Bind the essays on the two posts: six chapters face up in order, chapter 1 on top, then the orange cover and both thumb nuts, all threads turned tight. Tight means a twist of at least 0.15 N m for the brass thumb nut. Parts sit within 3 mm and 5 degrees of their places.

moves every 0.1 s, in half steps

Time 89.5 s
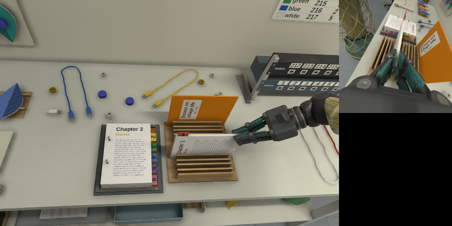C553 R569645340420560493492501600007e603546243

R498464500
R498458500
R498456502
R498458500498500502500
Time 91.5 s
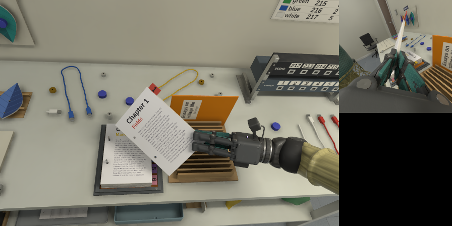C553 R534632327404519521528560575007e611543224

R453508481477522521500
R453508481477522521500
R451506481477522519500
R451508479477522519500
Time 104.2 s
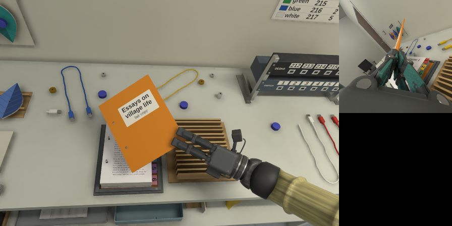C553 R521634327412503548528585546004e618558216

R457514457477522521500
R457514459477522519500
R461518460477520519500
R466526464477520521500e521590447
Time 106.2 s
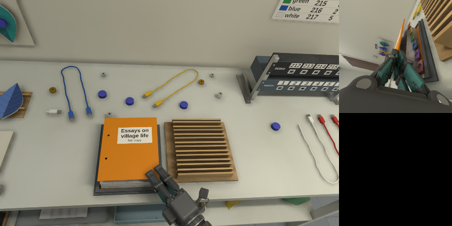C553 R507661314438502579503600499004e623602200

R498504502
R498504500502498496500
R498504500502500492500
R498500500502500492500
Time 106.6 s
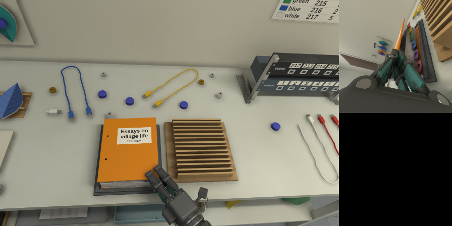C553 R507662314438503578505600500004e623602200

R498496500502500492500
R498496500500500494500
hold
hold
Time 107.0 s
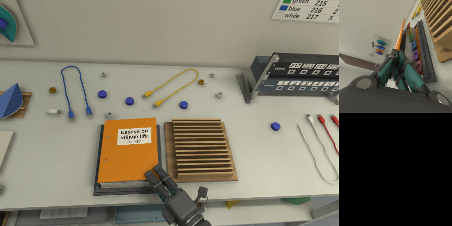C553 R507662314438507579510600499004e623600200

hold
R500500500500498500510
R500500500500500500507
hold
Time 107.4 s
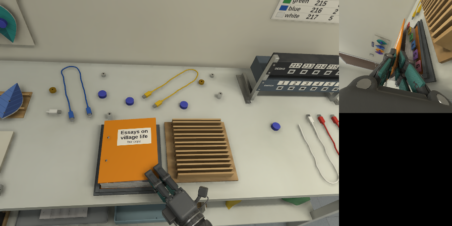C553 R507662314438507578510599499015e623600200

hold
hold
hold
R508500494
R517500485
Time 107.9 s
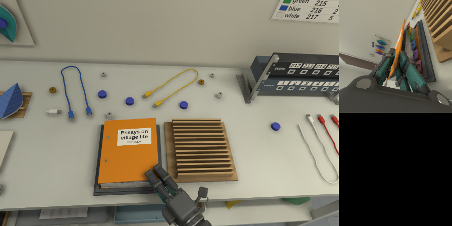C553 R508662314438507578510600499013e623600199

R525498478
R530498474
R534498472
R532492474
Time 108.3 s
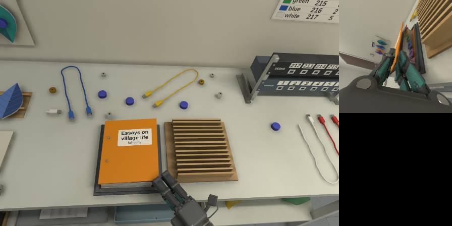C553 R513662309438507579510600499013e625598191

R527470480500500498500
R520450493502500496509
R517454515503502484500
R520470539502504470514
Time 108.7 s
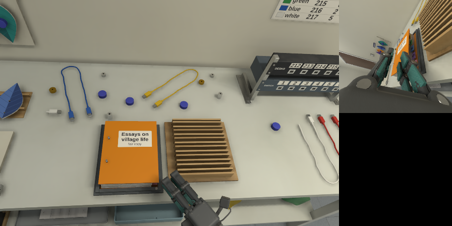C553 R519654307440509579515599500022e626591183

R526480559504504464500
R528486568504504464508
R533486582504502462500
R538488590504500462507
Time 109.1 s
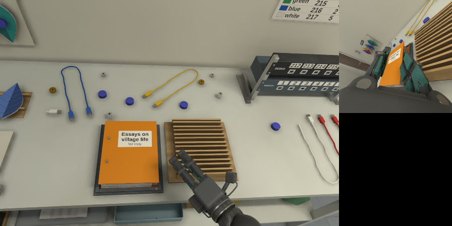C553 R526651321446523581541591502037e625579194

R540490598504496464500
R542494598504496466507e477438580
R544496599504494468500e478452571
R542496600502494468500e478470567
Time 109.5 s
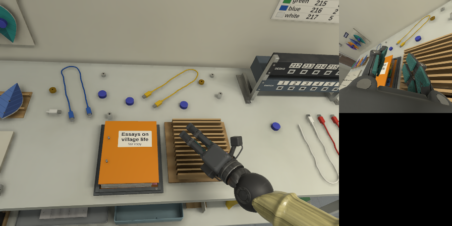C553 R535649342449534579563577507050e621567211

R542498600502492470500e484502557
R540500596504492472500e494548538
R535504582505492476500e503586518
R532506566503492480500
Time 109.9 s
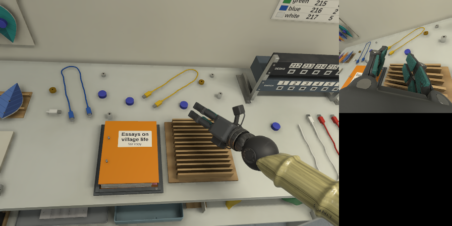C553 R542649361452541577576564513050e620577219

R530506560503494482500
R531506572505492480500
R534510588507488476500
R536516598506484474500
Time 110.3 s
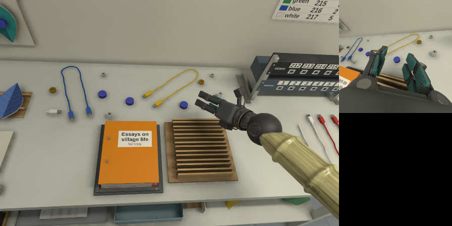C553 R549650379453547575585548522050e617594226

R536518600506482472500
R534520596508480469500
R530522594508480469500
R526528589508480471500
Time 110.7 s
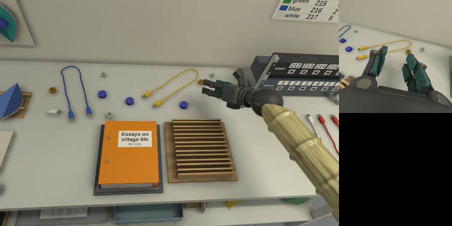C553 R557655399453554570588528538050e608607242

R521530581510478471500
R514534569510476471500
R508536560510476473500
R503532546509480479500
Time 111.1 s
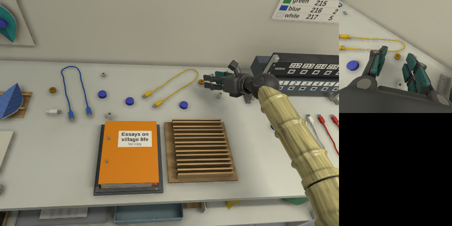C553 R560660413451558565584511553050e595614258

R502524532507486484500
R501512516
R500504504502498496500
R502500500
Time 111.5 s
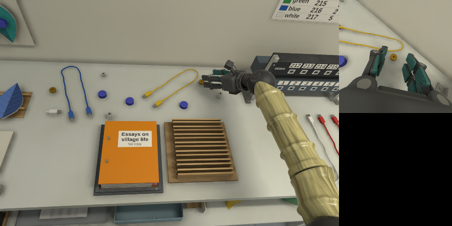C553 R561665419451560563579500561050e590616263

hold
hold
R496504504
R491510511
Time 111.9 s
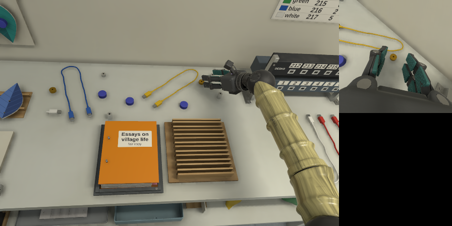C553 R560665420451560563579500561050e590616263

R483520519
R476526528500500500495
R478526527
R480522525500502500492
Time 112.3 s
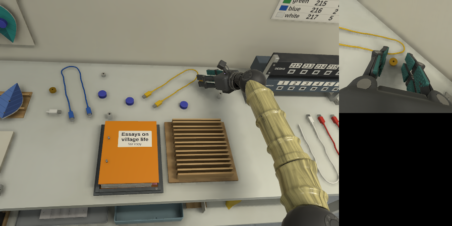C553 R556670425451560563579500561045e584619269

R485518519
R485516515
R493510510
hold
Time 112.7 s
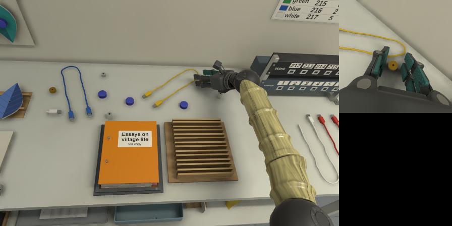C553 R554673429451560563579500561042e579621272

hold
R500498498500500500460
R500500500500500500460
R500500500500500500460
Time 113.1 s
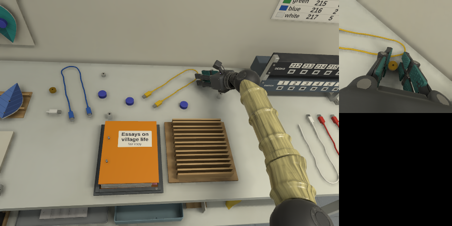C553 R554673428451560564580500561028e579621273

R500500500500500500472
hold
hold
R498488500
R498474498
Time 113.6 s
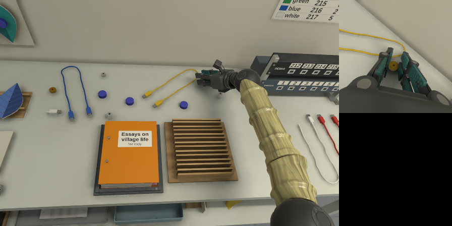C553 R554673428451560564580500561024e580620272

R498450496
R494430494500502500500
R489412491
R483406481500502500500
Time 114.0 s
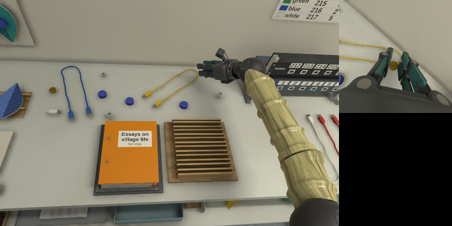C553 R552656427452560564580500559024e585612270

R463422460500504500500
R444452437500506500500e559442450
R431478424500506500500e557444444
R429494420500504502500e545450453
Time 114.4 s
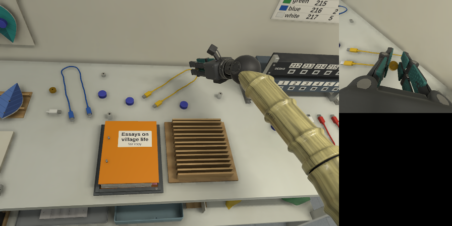C553 R540647413456560567583499555024e597599261

R427500420500504502500
R429500422500504500500
R427500420498504500500
R425500420498506500500e513434481
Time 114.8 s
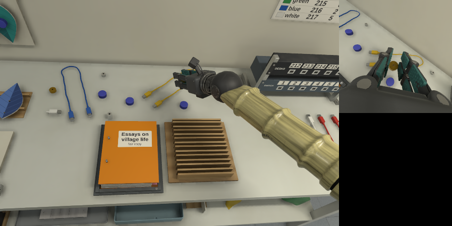C553 R525647396459560569586500552024e603585253

R427502420498506500500e511468483
R427502420498504500500
R429500420500504500500
R427502422500506500500
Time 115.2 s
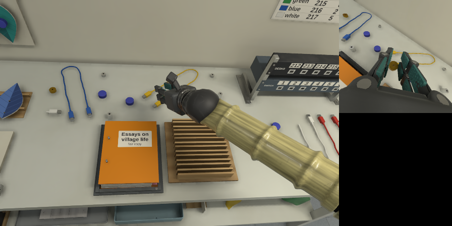C553 R509648378462560570588499548024e606584248

R429500422500506502500e511564479
R427500422500506502500
R429502422500506500500
R429500422500506500500
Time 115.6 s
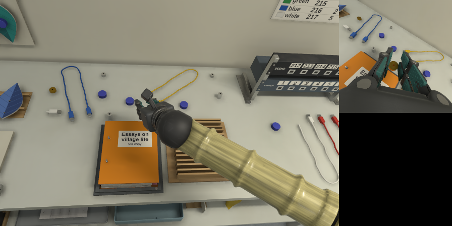C553 R494647361465560572590500543024e608596245

R427502422500506500500
R431506424498506500500e487544511
R440510436e485546511
R449516445500502500500e485542511
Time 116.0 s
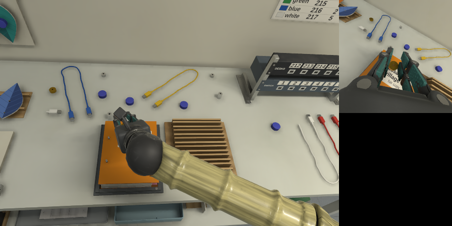C553 R480649346468560573592500540024e605606247

R453522451500502500500
R459524456500504500500
R470520468
R481514479
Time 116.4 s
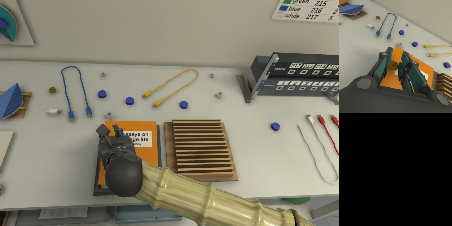C553 R473653338470560574592500538024e602614249

R491506491
R496502498
hold
hold
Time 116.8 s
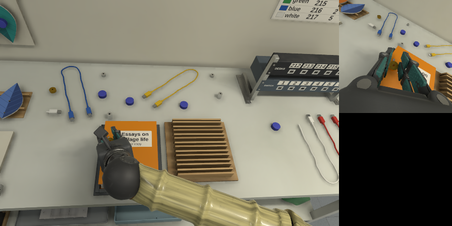C553 R472654337469560574592500538024e601615250

R497502510
R493504520
R488508533
R486508535
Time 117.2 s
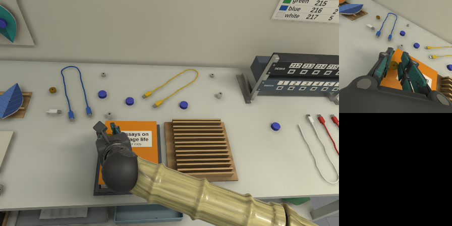C553 R470655342469560574592500538024e599615252

R490510525
R497512512
R500514504
R500512500
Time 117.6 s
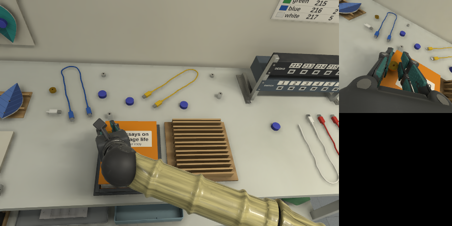C553 R469657345469560574592500538024e597616254

R498512498
R498514500
R498516500
hold
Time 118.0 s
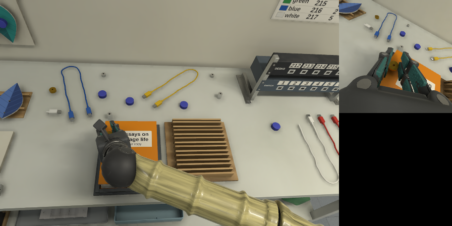C553 R469658345469559575592500538024e598617254

hold
hold
R498508500
R498504500
R498500498
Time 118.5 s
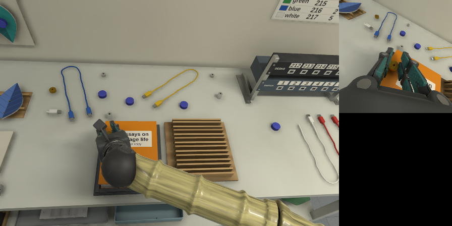C553 R469658345470560574592500538024e597617254

R496498498
R496496498
hold
hold
hold
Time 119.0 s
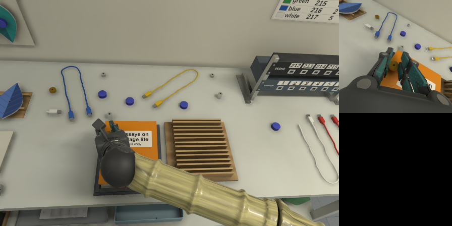C553 R469657345469560574592500538024e597616255

R500504500
R500506500
R500508500
R500508500
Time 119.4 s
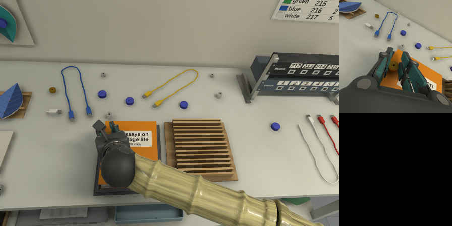C553 R469659345469560574592500538024e597617255

R500508500e498514496
R500506500
R500504498
hold
hold
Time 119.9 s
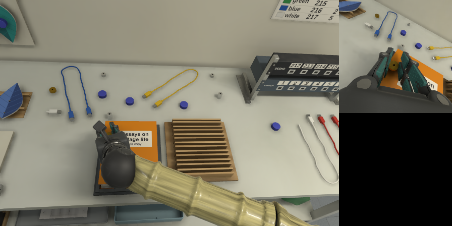C553 R469659345469560574592500538024e597619254

R500504498498500500516
hold
hold
hold
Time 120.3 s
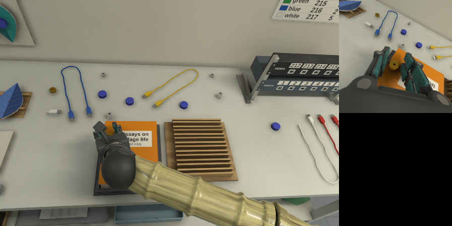C553 R469660345469560574592500538040e597619254

R500500502496500498500
R500500502490500495500
R498500502479500491500
R498502500473500490500
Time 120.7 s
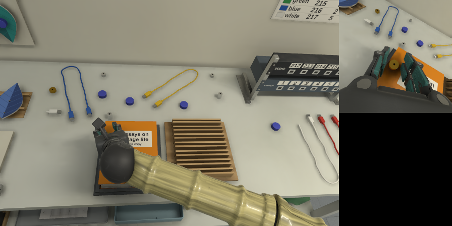C553 R469660345471565571592500538040e596613258

R500502502469500488500
R500502500467502486500
R500502500467502486500
R498502500467500486500
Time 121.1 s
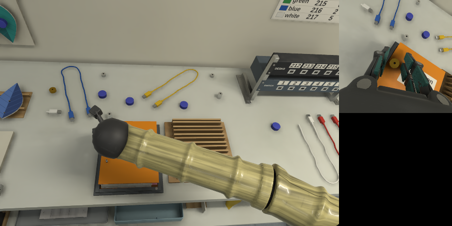C553 R469660345479583551593500538040e591598267

R500502500467500488500
R500502500469500488500e468470534
R500504500469500488500
R500504502469500486500
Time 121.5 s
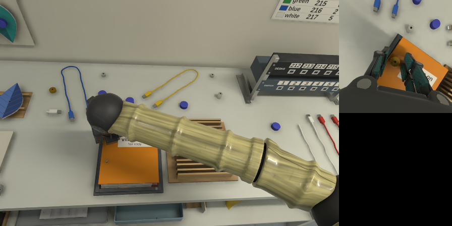C553 R469661345486594533593500538040e584591275

R500504502469500486500
R498504500467500486500
R500502500469500488500
R500502500475500490500
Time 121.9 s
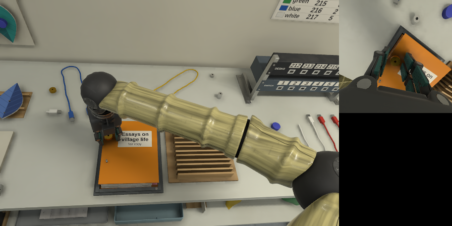C553 R469662345497600507592500538040e575586283

R500502500486500493500
R500502498494500496500
hold
R500500500
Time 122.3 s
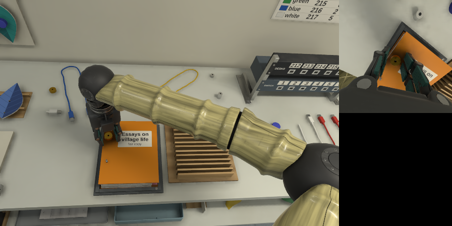C553 R469662345500600500592500538040e572585285

hold
R500498500500500500495
R502496498
R502496498500488500500
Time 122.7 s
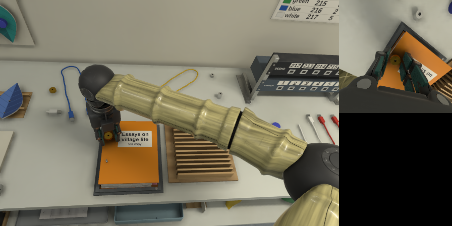C553 R469662345500600500592500539035e572585285

R502498500500466500500
R500500500500442500500e502502500
R500500500500422500500
R500500500500410500500
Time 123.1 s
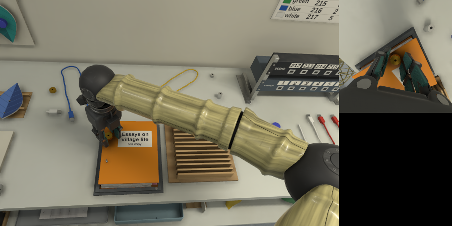C553 R470662345500600500564500577035e572585285

R500498500500406500500e502500500
R500500500500406500500
R500500500500408500500
R500500500500406500500
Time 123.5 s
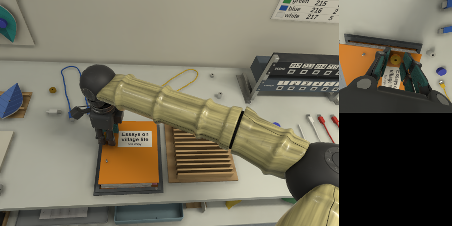C553 R470662345500600500508500600035e573584285

R498500500500406500500e498502502
R498500500500408500500
R500500500500408500500
R500500500500414498500
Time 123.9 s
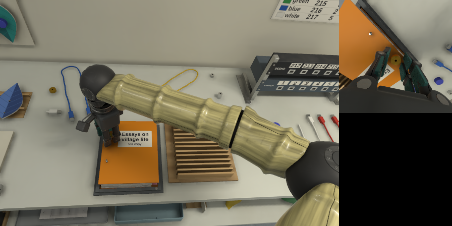C553 R470662345500600500436500577035e572584285

R500498500500430498500e502500502
R500498500500454500500
R500500500500478500500
hold
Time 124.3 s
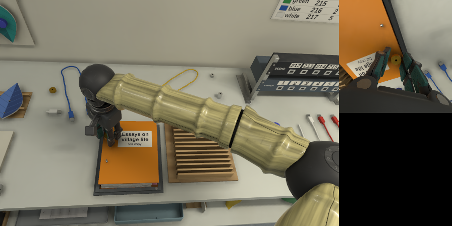C553 R470662345500600500417500555035e572583285

hold
R500500500500500500465
hold
hold
